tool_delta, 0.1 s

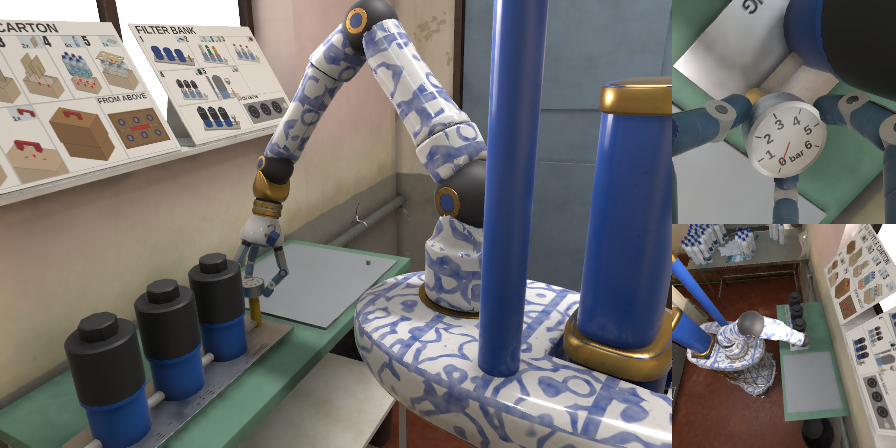R -195 442 914, -25 93 -28, -96 -19 20, 45, tips 0 -32 146, 26 15 146, -25 16 146. Base. Camera 541, -2 32 95, 100 5 0

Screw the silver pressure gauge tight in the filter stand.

R500499500484490546485t500517494i478487490m520487491 B500500500
